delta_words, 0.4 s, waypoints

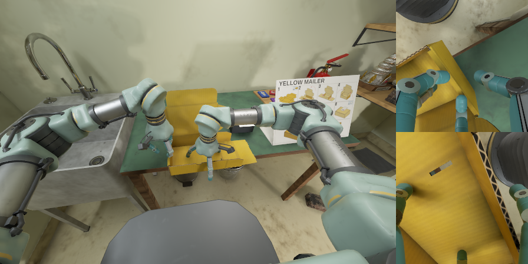R 34 508 355, -1 100 5, -76 2 -65, 142, tips 0 -83 146, 69 40 147, -71 41 146. L -132 433 355, 1 100 0, -99 1 -15, 40, tips 0 29 147, 24 -15 147, -24 -15 147. Base. Head -9 43. Camera 520, 0 69 73, 100 0 0

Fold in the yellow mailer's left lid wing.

R right 2 down 15 near 1 tipnear 3 tipright 1 close 9t500517505i501500500m516482506 L left 24 up 43 away 3 tipaway 5 cw 10 tipright 9 open 11t500504500i506497501m495498500 B500500500
